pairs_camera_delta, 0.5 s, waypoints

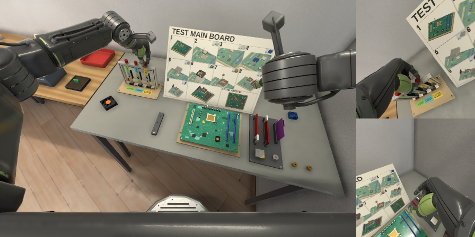R 245 -98 439, -9 -1 100, 97 -23 9, 19, tips 15 23 125, 15 70 125, 6 44 74, -10 40 66, -21 39 60. L -143 -242 680, 0 56 83, -25 81 -54, 0, tips 8 -38 124, 22 -57 125, 7 -45 70, -10 -42 61, -22 -41 56. Base. Head 0 56. Camera 584, 0 -56 -83

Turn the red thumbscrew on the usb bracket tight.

R: position x=-1 y=+0 z=+0 rotation rx=+0.9 ry=-0.1 rz=+0.2 thumb thumb_x=+0 thumb_y=+0 thumb_z=+0 index index_x=-1 index_y=-1 index_z=+0 middle middle_x=+0 middle_y=+0 middle_z=-1 ring ring_x=+0 ring_y=+0 ring_z=+0 little little_x=+0 little_y=+0 little_z=-1 | L: position x=-1 y=+0 z=+1 rotation rx=+0.0 ry=-0.2 rz=+0.4 grip=+3 thumb thumb_x=-3 thumb_y=+5 thumb_z=+0 index index_x=+2 index_y=-5 index_z=+0 middle middle_x=+0 middle_y=+0 middle_z=-2 little little_x=+1 little_y=+0 little_z=-1 | base forward=+0 left=+0 turn_left=+0.0
